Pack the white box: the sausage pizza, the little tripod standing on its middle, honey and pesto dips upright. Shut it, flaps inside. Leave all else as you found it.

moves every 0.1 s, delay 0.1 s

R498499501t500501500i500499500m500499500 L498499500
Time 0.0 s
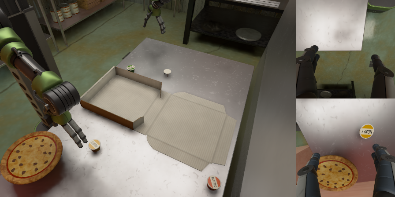C546 R424652354500600500583500444126t500425646i512574647m488574647e376566396 L509652560500600500417500556126t500575645i512426647m488426647e439580540

Rt500502499i500497500m500497500
Ri500483505m500483505
Rt500504500i500482505m500482505
Rt500507501i500482504m500482504
Rt500508501i500482503m500482503
Rt500508500i500482501m500482501
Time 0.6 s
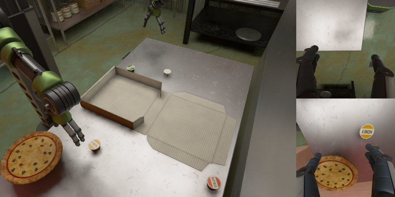C546 R424652354500600500583500444109t500430645i512556651m488556651e376566396 L509652560500600500417500556126t500575645i512426647m488426647e439580540

Rt500508500i500482501m500482501
Rt500509499i500482499m500482499
Ri500482498m500482498
Rt500504500i500483498m500483498
Rt500501500i500483496m500483496
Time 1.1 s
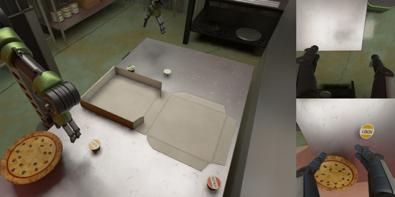C546 R424652354500600500583500444069t500444645i512529652m488529652e376566396 L509652560500600500417500556126t500575645i512426647m488426647e439580540

Ri500483495m500483495
Ri500484494m500484494
Ri500484493m500484493
Ri500485493m500485493
Ri500488493m500488493 Lt500499500i500501500m500501500
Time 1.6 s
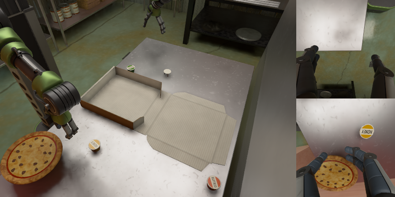C546 R424652354500600500583500444043t500445645i512504645m488504645e376566396 L509652560500600500417500556126t500575645i512426647m488426647e439580540

R504493495498500497500i500492494m500492494 L501498497500498498500t500491500i500509500m500509500
R513484488495500494500i500495495m500495495 L505496494500496496500t500488500i500512500m500512500
R523473479491500489500i500496495m500496495 L511494487501492492500t500489500i500511500m500511500
R530463474488500486500i500497495m500497495 L517492481501488488500t500489500i500511500m500511500
R525470479485502486500i500497495m500497495 L522490473501483485500t500489500i500511500m500511500
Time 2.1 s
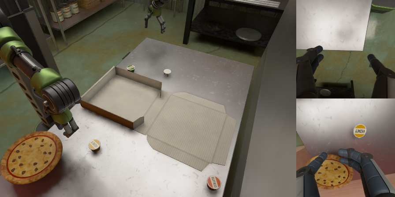C546 R430646349507600494583490445029t500445645i512490635m488490635e375568396 L512651558505600501414504551107t500563646i512439647m488439647e438580539

R512487491482505490500i500497495m500497495 L527487467501479482500t500489500i500511500m500511500
R495507505480509494500i500497495m500497495 L528485462500476481500t500490500i500510500m500510500
R483518516479512497500i500498495m500498495 L527483459498474481500t500494500i500504500m500504500
R474520522479514497500i500498495m500498495 L524481458497472483500t500498500i500502500m500502500
R468517526479514497500i500498495m500498495 L520480456495471484500t500494500i500505500m500505500
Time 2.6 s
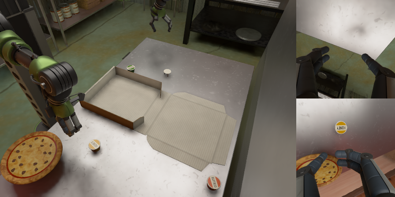C546 R433644346516594469576468443025t500445645i512486628m488486628e368578406 L523647545527596506406525525080t500549646i512452647m488452647e437581535

R463511527480514496500i500498495m500498495 L516479455494470486500t500485499i500512500m500512500
R459506528480515495500 L511479454493469488500t500496500i500503500m500503500
R455499528481515494500 L506478452491469491500t500504500i500497500m500497500
R452493529481515493500 L501479450490469493500t500508500
R449487529482515491500 L496479449489469496500
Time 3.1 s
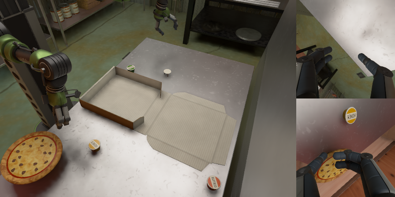C546 R416648358511578438559445441022t500445645i512484621m488484621e343596428 L530637524541590515413544477071t500544646i512456647m488456647e436582527

R446482529482515490500 L491479448488469498500
R444476528483515489500 L485479446487469501500
R442471527483515489500 L480479445486470504500
R442467526485514488500 L475479444486471507500
R442463524486514488500 L471478444486473509500
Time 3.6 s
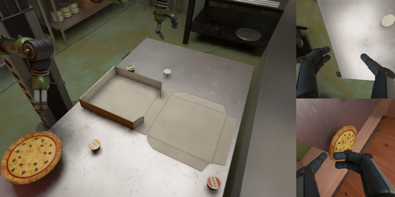C546 R394638370505558419537423447022t500445645i512484621m488484621e316599443 L525629502534593516433536435076t500547646i512454647m488454647e434583521

R443460522487513488500 L467478445487475512500
R444458521487513487500 L465478447487477513500
R445456519488512487500 L464479450488479514500
R447454518489512487500 L464479454489481515500
R453457515490510488500 L468482462491485514500
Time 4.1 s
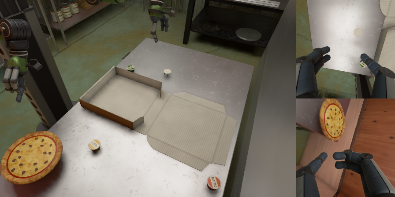C546 R370621379499542409513410458022t500445645i512484621m488484621e290594452 L511620479513599507457512411076t500547646i512454647m488454647e431583516

R461463512492509490500 L474485471493489511500
R473475508494506493500 L483490482495493507500
R485486504 L491495491
hold
hold
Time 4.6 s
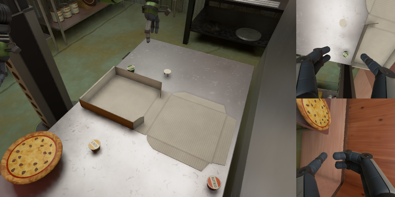C546 R357609383494534406498406466022t500445645i512484621m488484621e279589453 L503615469500600500468500405076t500547646i512454647m488454647e430584515

hold
R499500501
hold
R499500501500500499500
L498499501
L498498501
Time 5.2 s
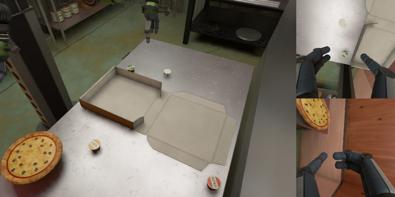C546 R357609383494534406498406466022t500445645i512484621m488484621e279589453 L503616469500600500468500405076t500547646i512454647m488454647e430584515

hold
hold
hold
B501500501
B509499505
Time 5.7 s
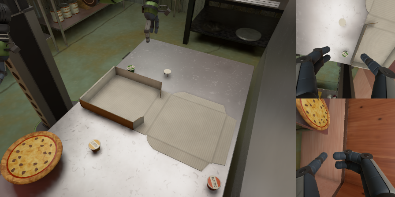C546 R358609383494534406497406466022t500445645i512484621m488484621e279589453 L502615469500600500468500405076t500547646i512454647m488454647e430584515

B521497511
B534496517
L504503496 B542495521
B545495523
B542495521
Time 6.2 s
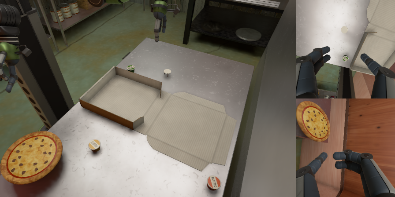C546 R379609373500534406500406466022t500445645i512484621m488484621e296589439 L518615468500600500474500403076t500547646i512454647m488454647e443584509

B532496517
B518498510
hold
hold
hold
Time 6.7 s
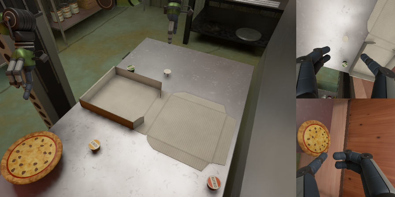C546 R389608369503534406501406466022t500445645i512484621m488484621e303588431 L525615469500600500477500403076t500547646i512454647m488454647e448584508

hold
hold
hold
hold
hold
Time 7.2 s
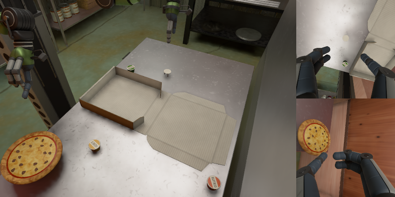C546 R390609368503534406501406466022t500445645i512484621m488484621e305589431 L526616468500600500477500403076t500547646i512454647m488454647e449584507

R495498502500500500500
hold
hold
hold
hold
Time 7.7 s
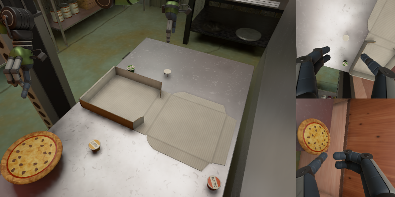C546 R389608369503534406501406466022t500445645i512484621m488484621e304589432 L525615469500600500477500403076t500547646i512454647m488454647e449584507

R500501500 L500501500
R498506501e500506500 L498505501e500506500
R497513501e500514500 L498512501e500514500
R498522501e500522500 L498521501e500522500
R499529500e500526500 L499529500e500526500
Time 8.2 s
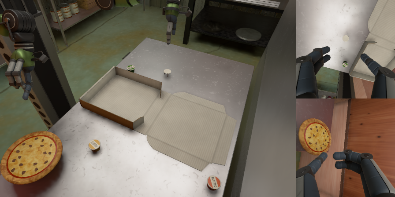C546 R389612369503534406501406466022t500445645i512484621m488484621e304592431 L525619468500600500477500403076t500547646i512454647m488454647e449587507

R500532500e500527500 L499532500e499527500
R500530500e500527500 L499530500e499527500
R499527500e500526500 L499527500e500527500
R498525501e500527500 L499525500e500526500
R498526501e500527500 L498525501e500527500
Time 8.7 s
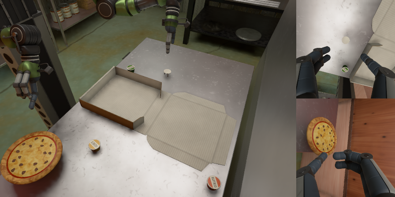C546 R389625369503534406501406466022t500445645i512484621m488484621e304603432 L525632468500600500477500403076t500547646i512454647m488454647e449599507

R499526501e501527500 L498525501e501527500
R499526500e501527500 L499526501e501526500
R499525500e501527500 L499525500e501526500
R499523500e502527500 L500522500e502526499
R499517500e502525500 L499516500e502523499
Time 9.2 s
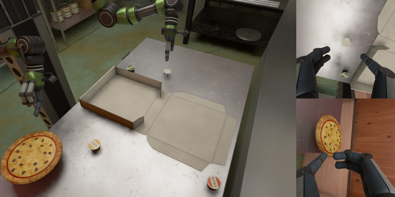C546 R389636369503534406501406466022t500445645i512484621m488484621e304614432 L525643468500600500477500403076t500547646i512454647m488454647e449610507

L499509500
hold
hold
hold
R500515501 L500510501
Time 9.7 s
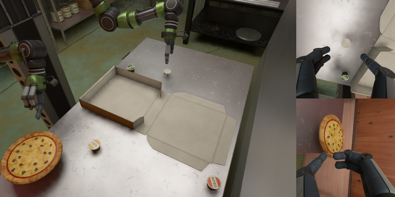C546 R389638369503534406501406466022t500445645i512484621m488484621e304618432 L525645468500600500477500403076t500547646i512454647m488454647e449614507

R501530501 L501520502
R502539501 L501526502
R502538501 L501525502
R501526501 L500517501
hold
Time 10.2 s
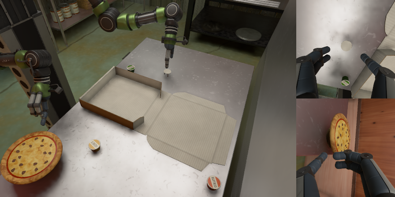C546 R390651369503534406501406466022t500445645i512484621m488484621e304618431 L526654469500600500477500403076t500547646i512454647m488454647e448614508

R499504500
hold
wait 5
R498500501
hold
hold
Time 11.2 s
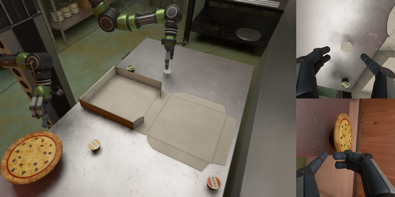C546 R390652369503534406501406466022t500445645i512484621m488484621e304618431 L526655469500600500477500403076t500547646i512454647m488454647e448615508

hold
R503503488
R507507476
R508508467
R506507466
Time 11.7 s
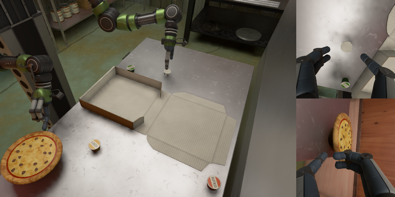C546 R392654363503534406501406466022t500445645i512484621m488484621e308620436 L526655469500600500477500403076t500547646i512454647m488454647e448615508

R503506471
R500506478
R499504488
hold
R499500499
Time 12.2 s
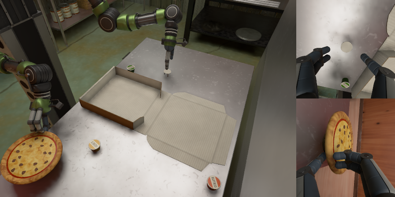C546 R393656354503534406501406466022t500445645i512484621m488484621e314622440 L526655469500600500477500403076t500547646i512454647m488454647e448615508

hold
hold
Rt500520500
Rt500521501
Rt500520501
Rt500517500
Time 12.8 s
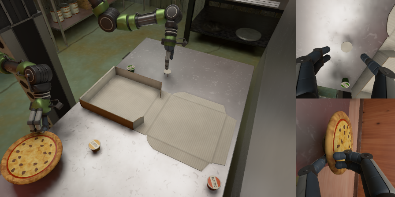C546 R393656354503534406501406466007t500461646i512485622m488485622e314622440 L526655469500600500477500403076t500547646i512454647m488454647e448615508

Rt500518499
Rt500518498i500497497m500496497
Ri500494495m500493494
Ri500492492m500491492
Ri500491492
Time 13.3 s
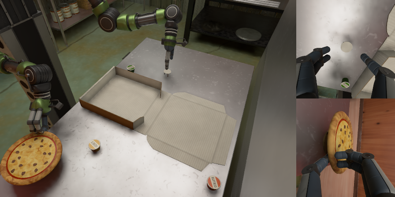C546 R393656354503534406501406466006t500464647i512487623m488487623e314622440 L526655469500600500477500403076t500547646i512454647m488454647e448615508

Ri500491491m500491491
hold
hold
R499491500
R499482499
R499471498
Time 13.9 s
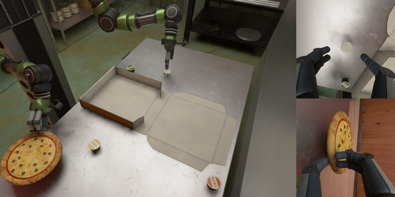C546 R393655354503534406501406466006t500464647i512486623m488487623e314622440 L526655469500600500477500403076t500547646i512454647m488454647e448615508

R499465496
R499459494
R499456493
R499454492
R499455492
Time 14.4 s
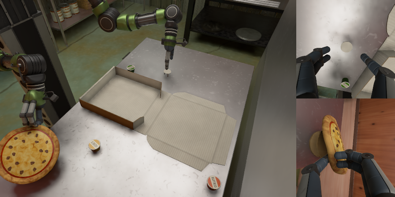C546 R393640352504535406501406465006t500463647i512486623m488487623e318623440 L526655469500600500477500403076t500547646i512454647m488454647e448615508

R499458492
R499464494
R499476496
hold
R499495499
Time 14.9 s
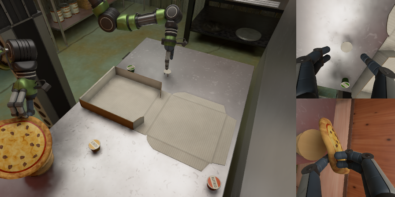C546 R393625349504535406501406465006t500463647i512486623m488486623e325625437 L526655469500600500477500403076t500547646i512454647m488454647e448615508

hold
hold
hold
R507499505499496500500
R515499510499490500500
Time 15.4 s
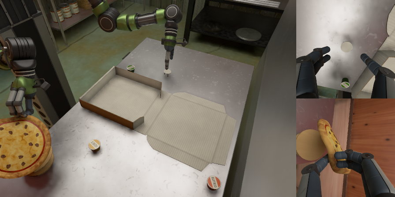C546 R393625349503535406501406465006t500463647i512486623m488486623e325625437 L526655469500600500477500403076t500547646i512454647m488454647e448615508

R526500516499484500500
R532500520499479500500
R536500522499477500500
R537499523500476500500
R538499522500476500500
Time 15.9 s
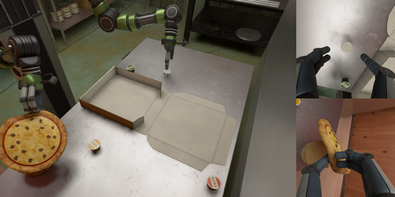C546 R406625356527534410510406467006t500463647i512486623m488486623e322625436 L526655469500600500477500403076t500547646i512454647m488454647e448615508

R538499522500476500500
R538500522499476500500
R536500523499476500500
R534500524500476499500
R531500525500476499500
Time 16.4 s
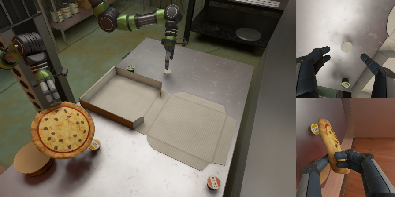C546 R421625364553534422520406472006t500463647i512486623m488486623e323625434 L526655469500600500477500403076t500547646i512454647m488454647e448615508

R529500527500476499500
R526500528499476500500
R523500529500476500500
R521500530500476500500
R519500532500475499500
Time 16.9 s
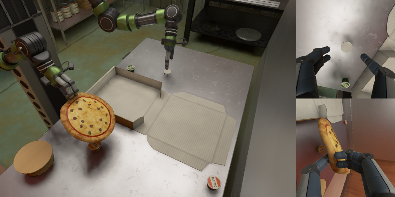C546 R435626377578535448529406481006t500463647i512486623m488486623e324626433 L526655469500600500477500403076t500547646i512454647m488454647e448615508

R517500533500475499500
R514501534500476499500
R511501535500476500500
R510501536499476500500
R509501537499476500500
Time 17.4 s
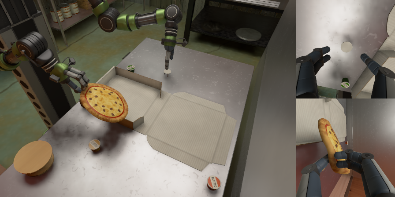C546 R443626392591535478534406492006t500463647i512486623m488486623e324626432 L526655469500600500477500403076t500547646i512454647m488454647e448615508

R508502537500476499500
R508502537500476499500
R508503537500476499500
R508505536500476500500
R506516531500479500500
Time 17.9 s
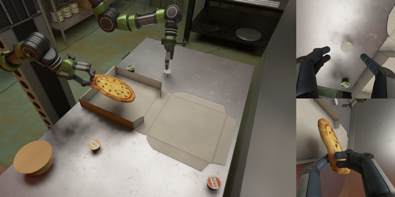C546 R447628408593534510534406504006t500463647i512486623m488486623e327627431 L526655469500600500477500403076t500547646i512454647m488454647e448615508

R504526525500484500500
R501536515500490499500
R499540507
R498542502
R497542500500500500500
